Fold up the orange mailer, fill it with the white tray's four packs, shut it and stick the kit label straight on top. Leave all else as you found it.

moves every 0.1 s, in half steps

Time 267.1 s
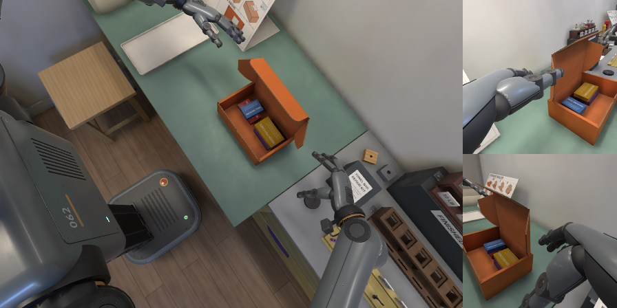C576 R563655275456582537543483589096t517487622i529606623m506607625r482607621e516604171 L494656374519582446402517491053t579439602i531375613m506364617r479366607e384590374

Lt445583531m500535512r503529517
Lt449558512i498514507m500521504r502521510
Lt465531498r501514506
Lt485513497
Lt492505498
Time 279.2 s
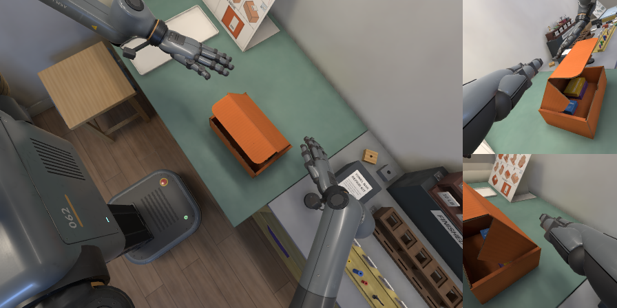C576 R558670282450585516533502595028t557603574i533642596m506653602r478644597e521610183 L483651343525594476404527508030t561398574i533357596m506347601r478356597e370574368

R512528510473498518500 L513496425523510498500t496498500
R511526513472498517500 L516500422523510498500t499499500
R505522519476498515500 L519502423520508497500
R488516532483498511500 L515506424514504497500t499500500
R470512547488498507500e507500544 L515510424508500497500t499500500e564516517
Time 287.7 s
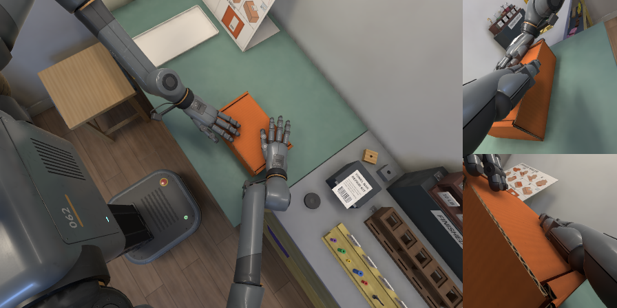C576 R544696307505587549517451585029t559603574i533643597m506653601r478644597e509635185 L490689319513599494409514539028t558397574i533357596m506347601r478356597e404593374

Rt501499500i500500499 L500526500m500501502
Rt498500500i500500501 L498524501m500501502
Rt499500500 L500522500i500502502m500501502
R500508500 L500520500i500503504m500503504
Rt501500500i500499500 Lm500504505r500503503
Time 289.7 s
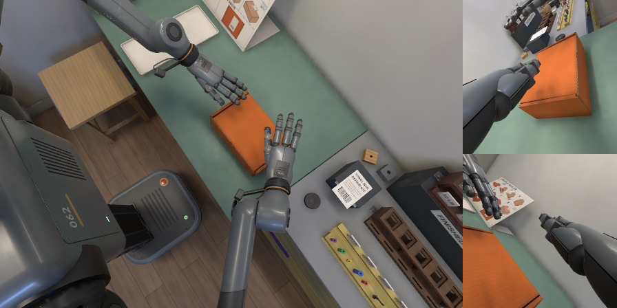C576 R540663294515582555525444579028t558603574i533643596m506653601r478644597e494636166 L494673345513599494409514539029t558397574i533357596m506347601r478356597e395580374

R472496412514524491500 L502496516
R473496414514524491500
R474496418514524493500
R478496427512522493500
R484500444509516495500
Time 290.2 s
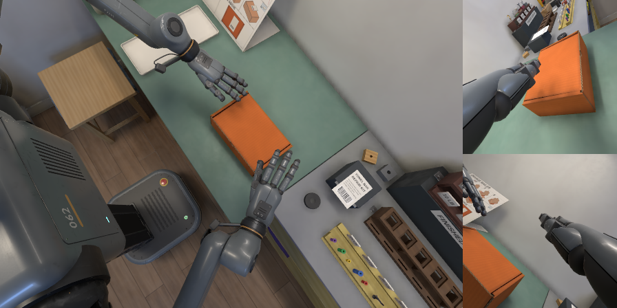C576 R534661271534573559537432563028t558603574i533643596m506653601r478644597e457642156 L495672347513599494409514539029t558397574i533357596m506347602r478356597e395579374

R491502463507510495500
R496502484
R499502496
hold
hold
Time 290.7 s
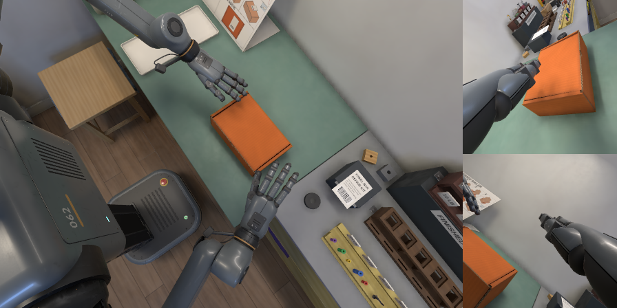C576 R533661266538571560538429559028t558603574i533643596m506653601r478644597e449641155 L495673347513599494409514539029t558397574i533357596m506347602r478356597e395579374

Ri500500501
Rt512490506i499495507m500497503r500499501
Rt523465522i498485516m500486512r501494507
Rt512436539i497471523m500469519r502484514
Rt476414544i497471519m500467517r502478517
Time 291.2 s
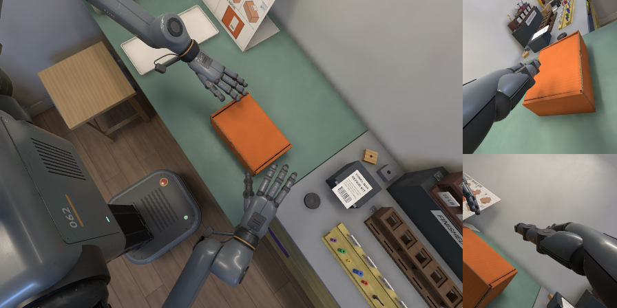C576 R533661266538571560538429560051t578559603i531622615m506631618r479633607e449641155 L495672347513599494409514539029t558397574i533357596m506347602r478356597e395579374

Rt442420530i498479512m500469511r503475515
Rt446444511i499489505r502483509
Rt471470498r501486506
Rt487487496r501492503
hold
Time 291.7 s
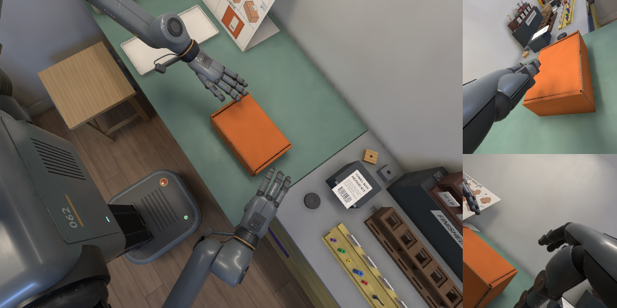C576 R533661266538571560538429560096t520488622i529606623m506607625r482608621e449641155 L495673347513599494409514539029t558397574i533357596m506347602r478356597e395579374

hold
hold
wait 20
R513500495500504500500t499506502i499494501m500498500r500498500
R529502487500508500500t499511502i499488501m500492500r501492500
R554504478498514501500t500515502i499485501m500488500r501488500
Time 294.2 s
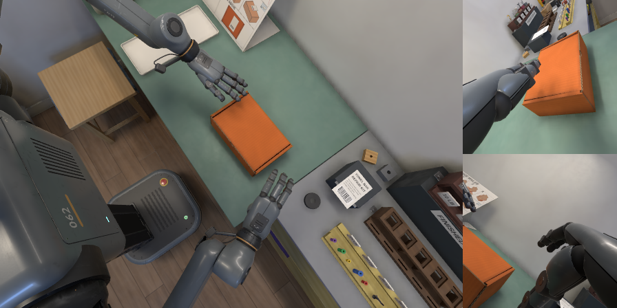C576 R536661265540571559540429558094t517492623i528599625m506604625r482604621e450642156 L495672347513599494409514539029t558397574i533357596m506347602r478356597e395579374

R573504472496518501500i499488500m500489500r501488500
R583504466499520503500i499488500m500488500r501488500
R587504464499522503500i499488500m500488500r501488500
R589504464496524501500i499488500m500488500r501488500
R589504464496524501500t499501498i499488500m500488500r501488500
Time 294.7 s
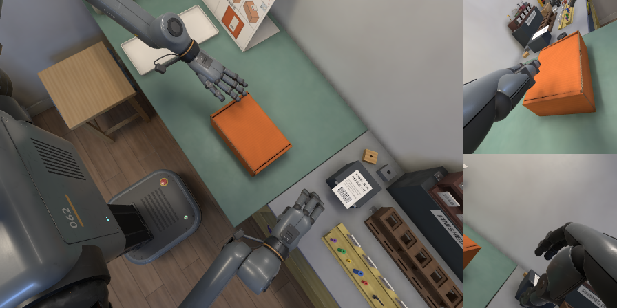C576 R559662255548573548552432551062t517504625i526579625m506585625r484584621e455648163 L495672347513599494409514539029t558397574i533357596m506347602r478356597e395579374

R583504466498522501500t499507499i499493500m500488500r501488500
R578504468498520501500t500509500i500495500m500488500r501489500
R557504475498516501500t500511500i500497500m500494500r500495500
R537502485498510501500t500511500m500496500r500497500
R516500492t500511500
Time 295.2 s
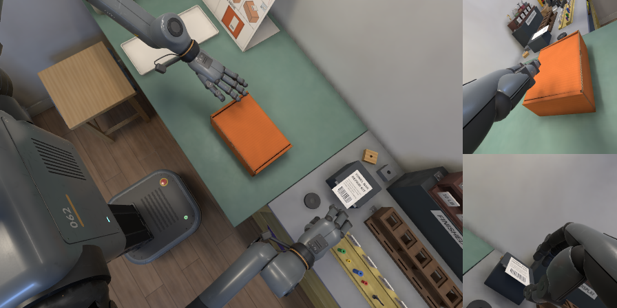C576 R577664247554574539561433543038t517516624i526570625m506571625r485571621e462653170 L495673347513599494409514539029t558397574i533357596m506347602r478356597e395579374

R505498496499502498500t500503499i500497499m500497499
Rt501514497i499491498m500495498r500499500
Rt500503500i500500501m500500499
Rt501510499i500497500m500498500
Rt500497501i500505501m500502501
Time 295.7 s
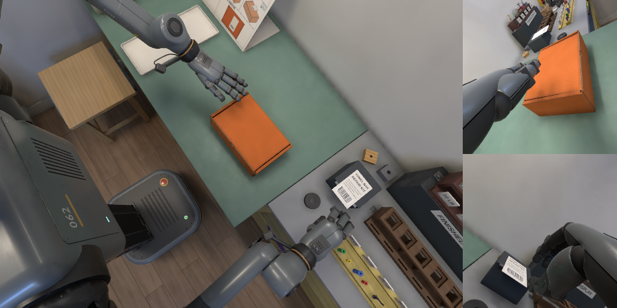C576 R578664247555574539561433543024t517527623i525566625m506568624r485570621e462653171 L495673347513599494409514539029t558397574i533357596m506347602r478356597e395579374

R503506503
R509518507503500497500
R520536514505500492500
R532558518508500487500m500501500
R539566524512500485500
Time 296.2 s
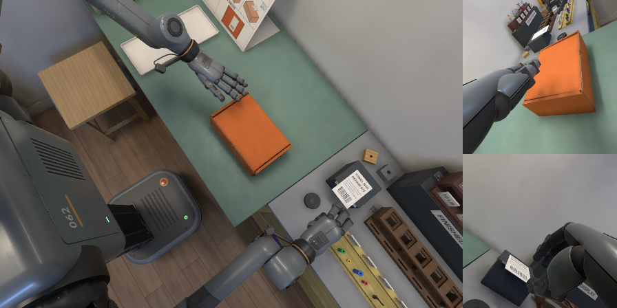C576 R582671249559569541556428540028t517525623i526569625m506569624r485570621e463657177 L495672347513599494409514539029t558397574i533357596m506347602r478356597e395579374

R541564526510502488500
R541548526507502489500
R539530526504500492500
R534514524
R533506522
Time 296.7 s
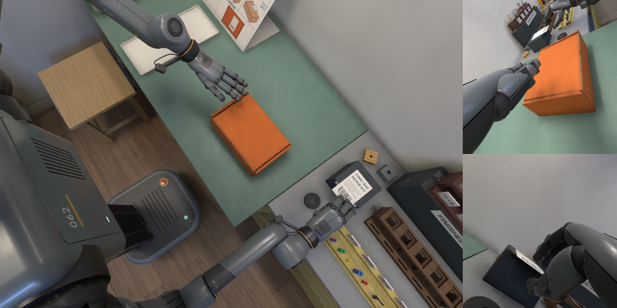C576 R593682257565561545550421536029t517524623i526569625m506569624r485570621e472660190 L495673347513599494409514539029t558397574i533357596m506347602r478356597e395579374

R528504518
R517502513
R509502507
hold
hold
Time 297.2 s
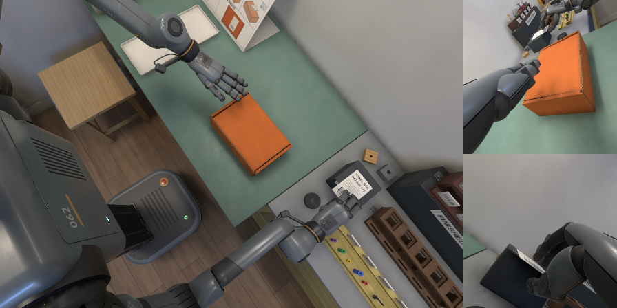C576 R598683260565562545550421536029t517524623i526569625m506569624r485570621e476659193 L495673347513599494409514539029t558397574i533357596m506347602r478356597e395579374

Rt500502500i500497500m500498500r500497500
Rt500505500i499494500m500496500r500495500
Rm500496500r500495500
Rt500504500i499494500m500495500r500495500
Rt500503500i499494500m500496500r500495500
Rt500503500i499494500m500495500r500495500
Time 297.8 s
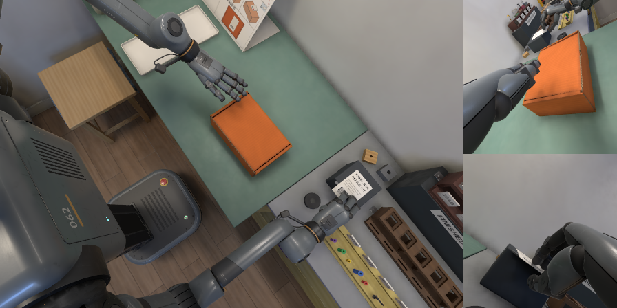C576 R598683260565562545550421536016t517530623i525561625m506563624r486562621e476659193 L495673347513599494409514539029t558397574i533357596m506347602r478356597e395579374

Rt499504500i499494499m500495500r500495500
Rt499504500i500499499m500495500r500495500
Rt500504500m500495500r500495500
Rt500504500m500498500r500494500
Rt500504500m500501500
